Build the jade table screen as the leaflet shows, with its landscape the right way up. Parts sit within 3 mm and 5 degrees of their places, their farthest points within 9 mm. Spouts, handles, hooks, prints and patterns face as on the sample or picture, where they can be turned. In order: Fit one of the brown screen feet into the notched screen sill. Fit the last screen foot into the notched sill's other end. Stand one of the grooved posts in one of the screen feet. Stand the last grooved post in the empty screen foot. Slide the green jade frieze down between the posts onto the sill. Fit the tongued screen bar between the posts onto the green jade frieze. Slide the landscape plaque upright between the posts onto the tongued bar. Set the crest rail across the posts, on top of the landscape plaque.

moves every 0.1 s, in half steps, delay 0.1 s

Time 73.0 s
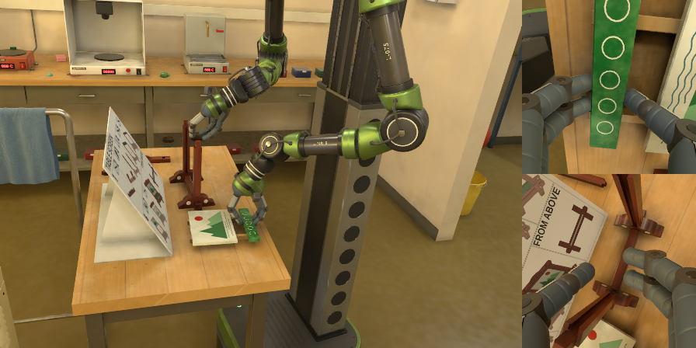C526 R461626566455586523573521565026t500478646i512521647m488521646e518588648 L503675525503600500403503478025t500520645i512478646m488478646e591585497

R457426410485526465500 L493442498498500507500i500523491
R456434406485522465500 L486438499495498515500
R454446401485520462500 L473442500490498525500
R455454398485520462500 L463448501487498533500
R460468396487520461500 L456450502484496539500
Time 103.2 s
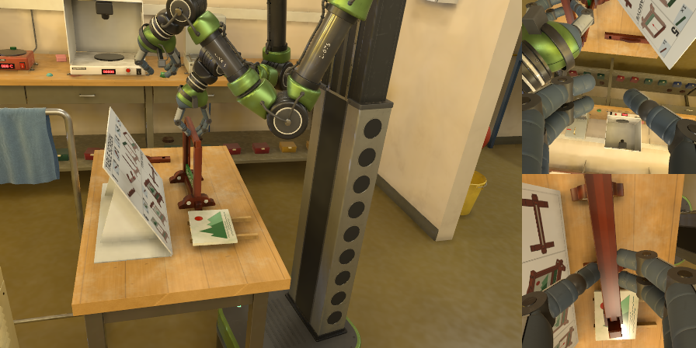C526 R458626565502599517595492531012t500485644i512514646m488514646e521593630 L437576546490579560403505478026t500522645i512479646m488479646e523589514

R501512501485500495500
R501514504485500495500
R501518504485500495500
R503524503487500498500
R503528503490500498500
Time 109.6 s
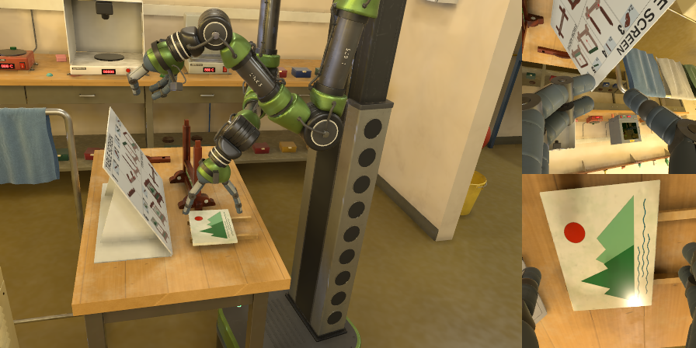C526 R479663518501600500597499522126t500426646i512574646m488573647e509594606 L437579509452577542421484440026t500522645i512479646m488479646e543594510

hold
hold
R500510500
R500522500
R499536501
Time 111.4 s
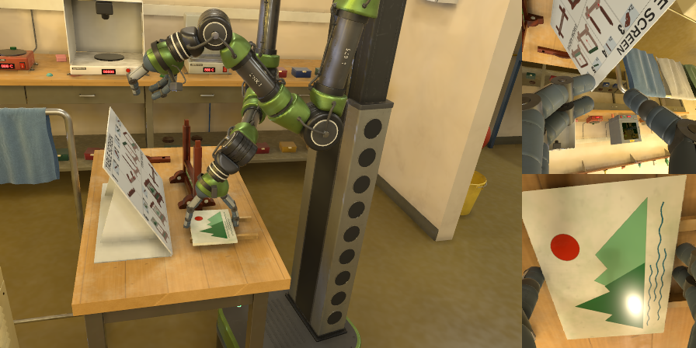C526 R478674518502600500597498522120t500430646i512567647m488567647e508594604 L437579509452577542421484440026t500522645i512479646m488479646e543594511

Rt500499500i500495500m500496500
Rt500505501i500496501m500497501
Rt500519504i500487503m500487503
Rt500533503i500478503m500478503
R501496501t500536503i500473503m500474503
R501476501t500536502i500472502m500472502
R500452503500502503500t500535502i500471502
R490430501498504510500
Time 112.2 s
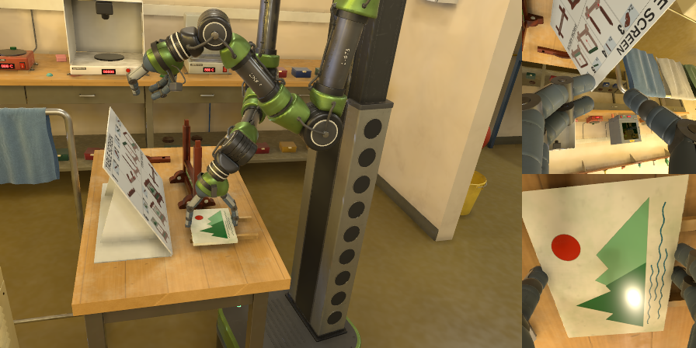C526 R478673518502600500598498522114t500434646i512565647m488565647e508594604 L437579509452577542421484440026t500522645i512479646m488479646e543594511

R479420503496506517500t500534502
R464414505494510527500
R456412507491514535500
R450412507489514542500
R449416509488514543500
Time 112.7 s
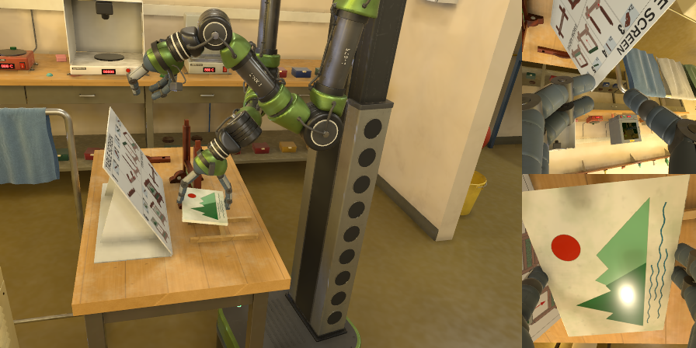C526 R471656518485599497598515515114t500434646i512565647m488565647e509594608 L437579509452577542421484440026t500522645i512479646m488479646e543594511

R449418509488514543500
R450422510486514545500
R451428511488512546500
R455434513488512546500
R460436515489512545500
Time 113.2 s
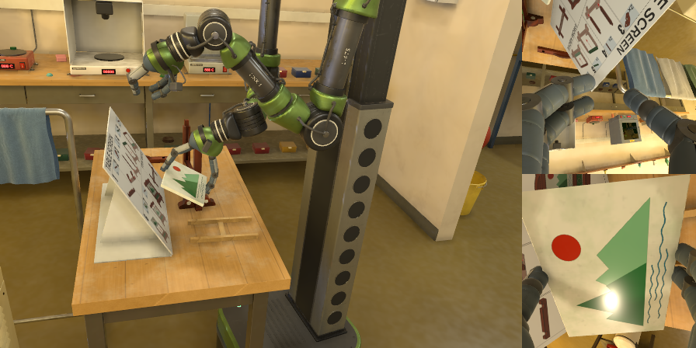C526 R459640520453588491588547503114t500434646i512565647m488565647e510595611 L437579509452577542421484440026t500522645i512479646m488479646e543594511

R464436516489512545500
R468436518489510545500
R472436523490510546500
R476434527490510546500
R478434536493510546500 L501500504500502500500
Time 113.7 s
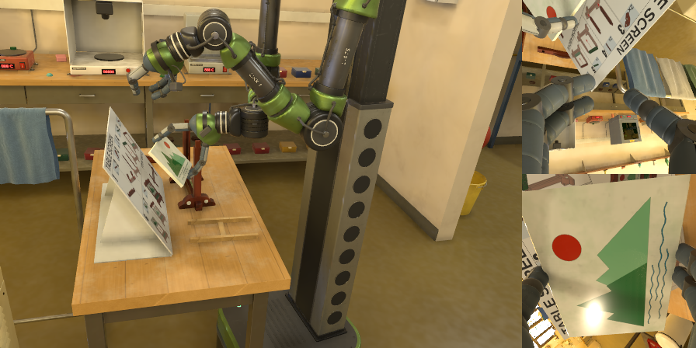C526 R451626524427567490568573492114t500435646i512566646m488565647e510595614 L437579509452577542421484440026t500522645i512479646m488479646e543594511

R479432543496508547500 L503502521502508496500
R477434550496506547500 L503508543502516493500
R471438561497502548500 L503514572505526488500
R465446572497496548500 L502520595507534483500
R461460583502490547500 L501524609508540482500
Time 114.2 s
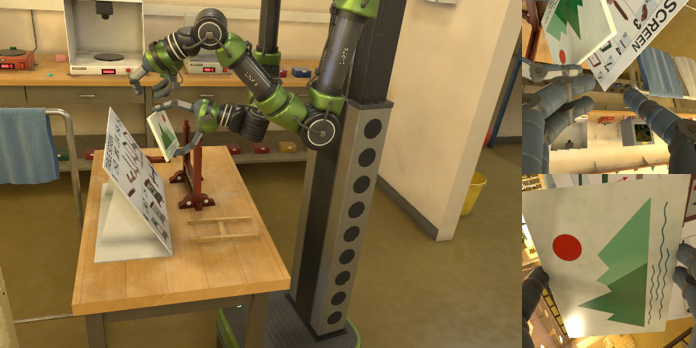C526 R445612534408539492539591487114t500435646i512566646m488566647e511594620 L438581516461578548415489448026t500522645i512479646m488479646e541594511

R461476589505486544500 L501526615508542482500
R468498596509482543500 L502528611508540482500
R476512596512480540500 L502528601508534485500
R485522588514480533500t500532502i500468503m500470503 L500534581505524488500
R493522573513482526500 L500536559503514495500
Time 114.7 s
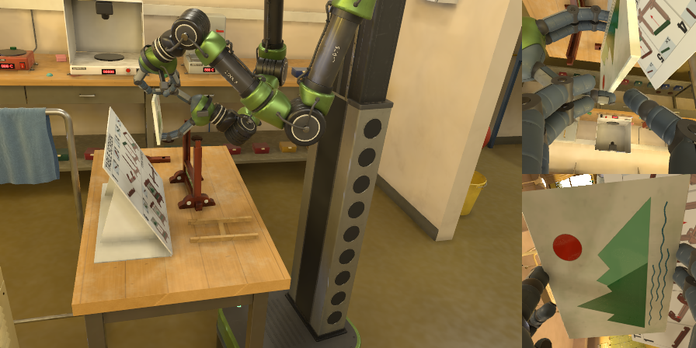C526 R436609553402509481510599495114t500435646i512566646m488566647e517591637 L438587540486579560404503474026t500522645i512479646m488479646e534592512

R500516545509488516500 L501528534
R503508521 L502516514
hold
L501500499500500500500
hold
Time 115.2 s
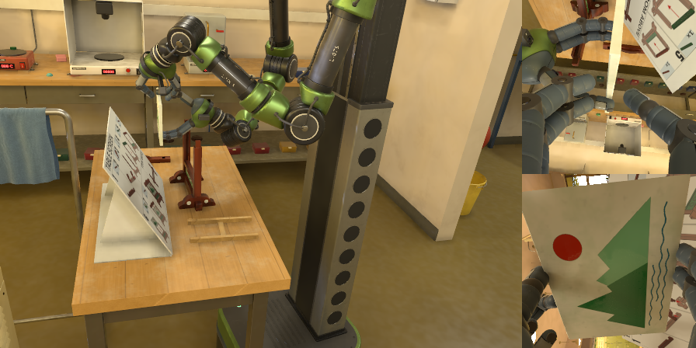C526 R436612560403501475501600500114t500435646i512566646m488566647e524589643 L437592546490578561403505478026t500522645i512479646m488479646e534592514

hold
hold
R503496500
L504498499
R504496499 L504496499
hold
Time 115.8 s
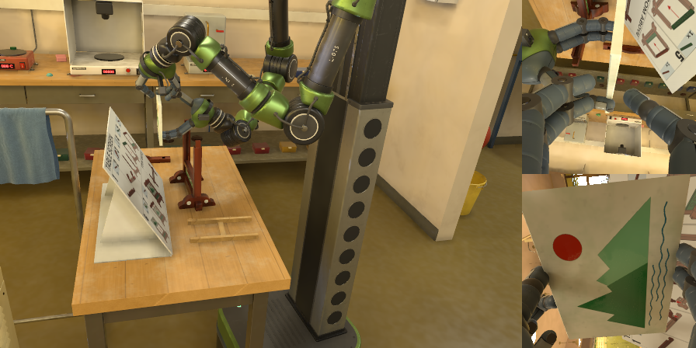C526 R436612560403501475501600500114t500435646i512566646m488566647e524589643 L437592546490579561403505478026t500522645i512479646m488479646e534592514

L504498499
R503496500
hold
L503498500
Lt500498500i500501500m500501500
Lt500492497i500506498m500506498
L500504503500502500500t500497500i500502500m500502500
L498514507t500491497i500507498m500507498
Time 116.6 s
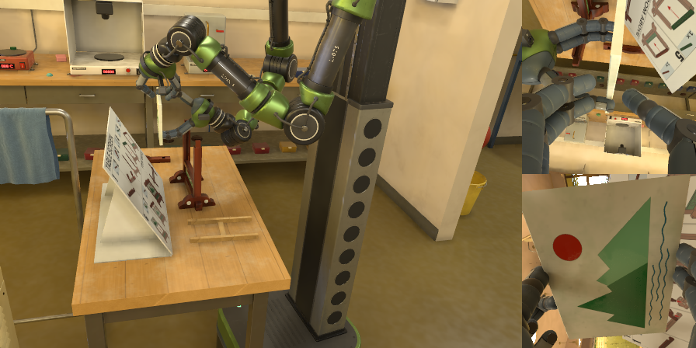C526 R436611560403501475501600500114t500435646i512566646m488566647e524589643 L438592545490579561403505478022t500520645i512480646m488480646e534592514

L496524514t500500501i500500501m500500501
L496532522500502500500t500494498i500505499m500505499
L497536527500502500500t500505502i500497501m500497501
L497534527i500497501
L499528523
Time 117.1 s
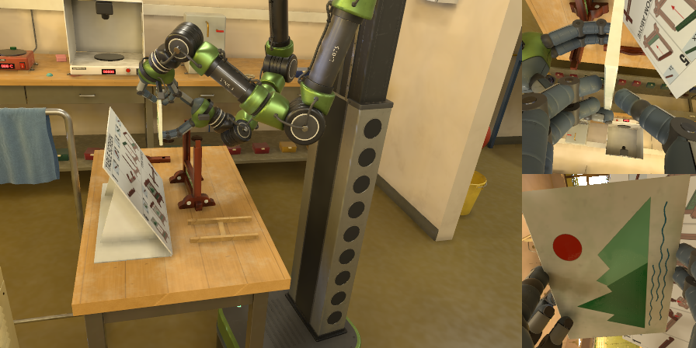C526 R436611560403501475501600500114t500435646i512566646m488566647e524589643 L436597549492579561402505480012t500514644i512485645m488485645e535592514

hold
hold
hold
hold
Lt500495500i500504500m500504500
hold
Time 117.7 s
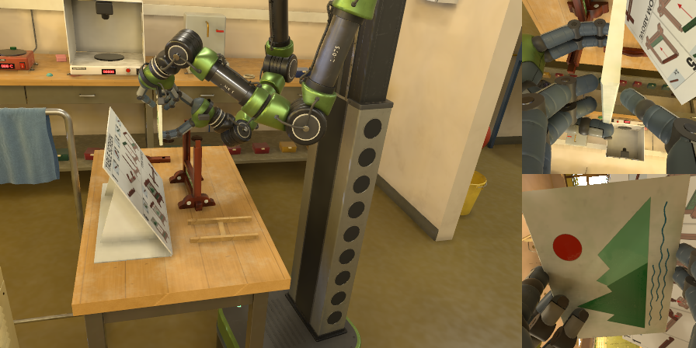C526 R436611560403501475501600500114t500435646i512566646m488566647e524589643 L436600552492579561402505480020t500519645i512482646m488482646e536593515

Lt500495500i500505500
Lt500495500i500505500m500504500
Lt500495500i500505500m500504500
Lt500495500i500505500
Lt500501500i500505500m500504500
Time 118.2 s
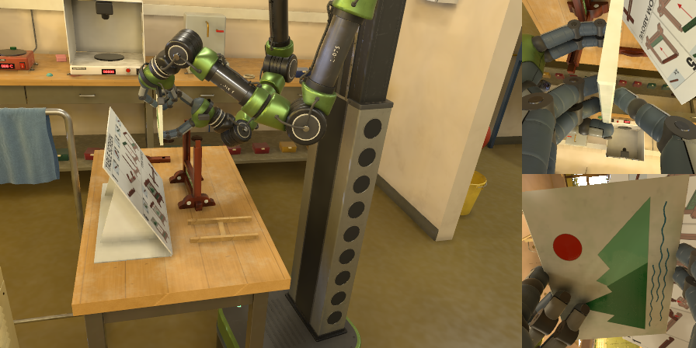C526 R436611560403501475501600500114t500435646i512566646m488566647e524589643 L436600552492579561402505480007t500512646i512488647m488488646e536593515

Li500500499m500504501
Li500499499m500504500
Lt500493498i500505499m500503499
Lt500482492i500514495m500510495
Lt500474485i500521490m500518490
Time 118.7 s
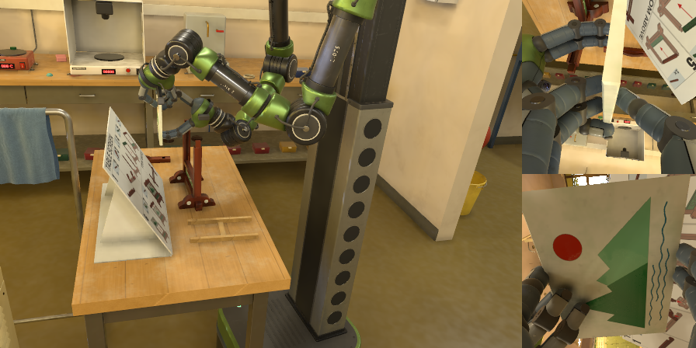C526 R436611560403501475501600500114t500435646i512566646m488566647e524589643 L436600552492579561402505480004t500512645i512490647m488490647e536593515

Lt500472483i500523488m500521488
hold
hold
Lt500474485
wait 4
R503498500t500516503i500484503m500485503
Rt500501500i500500501m500500501
Rt500498500i500501500m500501500
R504498502t500497500i500502500m500502500
R514498504t500496500i500502500m500502500
R527498506t500493500i500506500m500505500
R538498509t500494500m500505500
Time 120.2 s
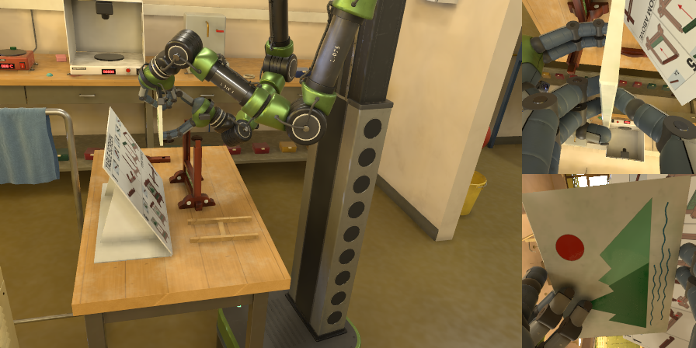C526 R437611560403501475501600500123t500431646i512571646m488571646e524589643 L436601552492579561402506480002t500510644i512491646m488491646e536593515

R545498511t500496500i500502501m500503501 L503496500
R546498512
R542500511
R529500506m500499500
Lt500475486i500523488
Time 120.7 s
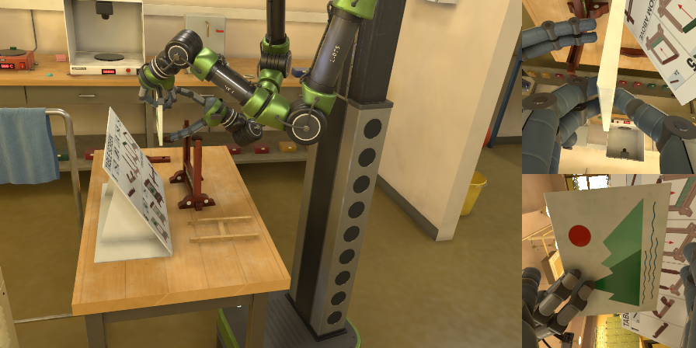C526 R445611563403501475501600500126t500425646i512574647m488575647e520587649 L436601552492579561402505480002t500510644i512491646m488491646e536593515

hold
R503498500
hold
R503496503t500504500i500496500m500496500
R499488517499506496500t500512500i500488500m500488500
R495478537499512493500
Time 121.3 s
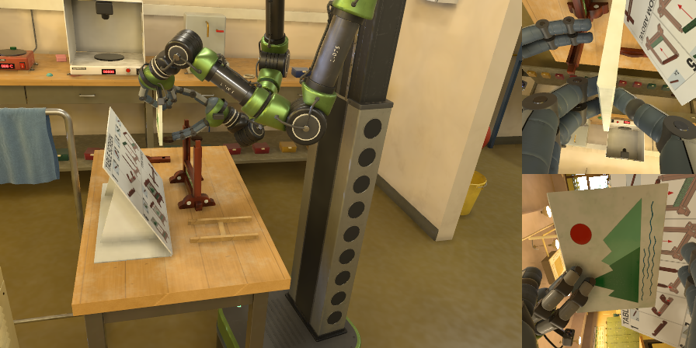C526 R446611563403501475501600500126t500428646i512571647m488571647e519587650 L436601552492579561402505480002t500510644i512491646m488491646e536593515

R487462560498522489500t500510499i500490499m500490499
R482450578495528486500t500510499i500490499m500490499
R474440591494534484500t500511500i500489500m500489500 Li500524487
R469438597492538483500t500512500i500488500m500488500 L506496500
R462436596494540484500t500512500i500488500m500487500 L519492510
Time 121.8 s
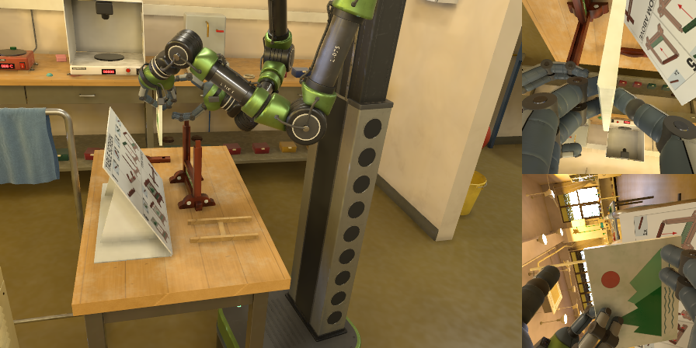C526 R442602578401511492511599496090t500446646i512553647m488553647e523583657 L436601552492579561402505480002t500510644i512491646m488491646e536593515

R458438591494540484500t500511500i500488500m500488500 L536488522501496499500
R453438588492542485500t500512500i500488500m500488500 L559482539504492499500
R450440585491542487500t500512500i500488500m500488500 L574478549504488499500
R447440585491542490500t500501500i500499500m500499500 L575476548504490499500
R446442583489542491500t500509498i500493499m500493499 L562478539504492499500
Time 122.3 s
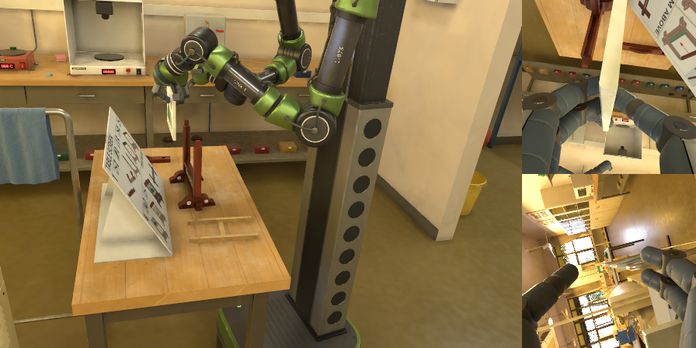C526 R432590598405523521520597486055t500464646i512535647m488535647e537581655 L445598559489578562403506475002t500510644i512491646m488491646e542594515

R444444585491542492500t500504500i500496500m500497500 L538484522
R442446585491542492500t500505500i500495500m500495500
R439448584492542494500t500506500i500495500m500495500
R442452582490540495500t500516496i500488498m500487498
R451460571492534497500t500504500i500497500m500497500
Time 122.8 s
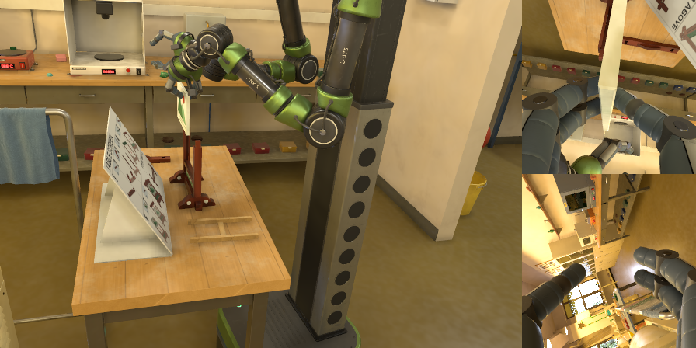C526 R419579617417531546520594473042t500471645i512530646m488530646e541587637 L451596562488577562404507473002t500510644i512491646m488491646e548594515

R463468557493528498500t500495501i500502500m500502500
R478480536m500506501
hold
R501496504500502500500
Lt500476487
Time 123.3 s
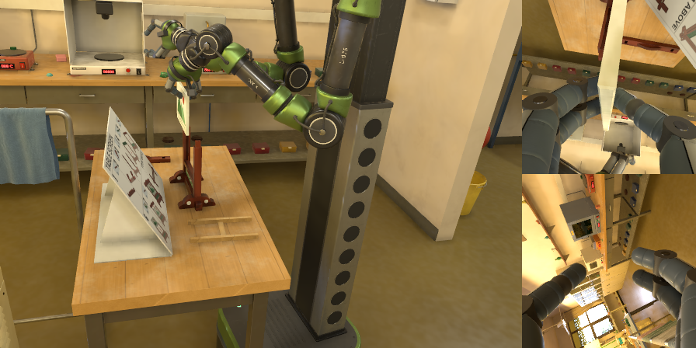C526 R413574627425534557517593466043t500470645i512529646m488530646e533591626 L451596562488577562404507473002t500510644i512491646m488491646e548594515

hold
hold
hold
L501498499
R501500499
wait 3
L512492511493500498500
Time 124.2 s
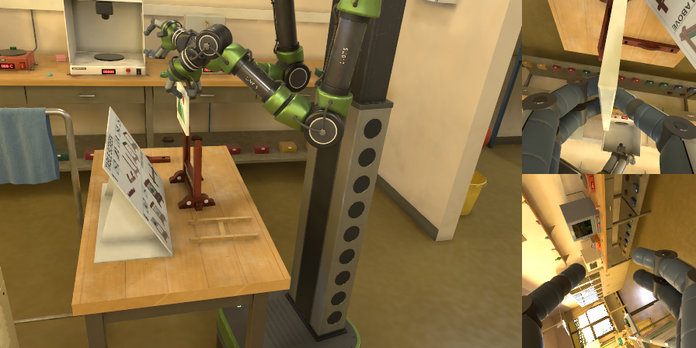C526 R413574627426534557517593466043t500469645i512529646m488530646e533591625 L451596562488577562404507473002t500510645i512491646m488491646e548594515

L523486522486498496500
L532482536478498493500i500525486m500521488
L532486536476498492500
L524504527481500493500
L513524515488500495500
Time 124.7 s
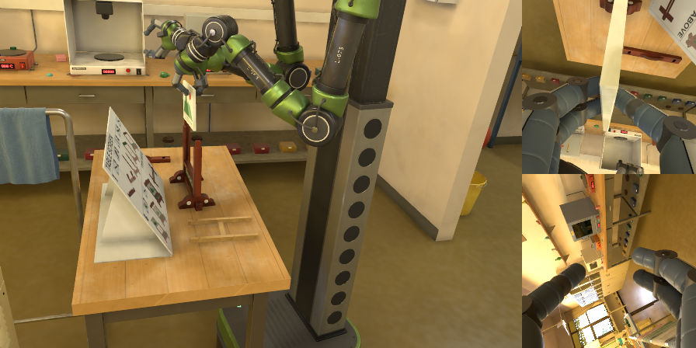C526 R413574627426534557517593466043t500469645i512529646m488530646e533591625 L456595568491585552405508471002t500510645i512491646m488491646e545594517

L505534503
L504530499
L504522496501500501500
L504516496504500502500
L505510493508500503500
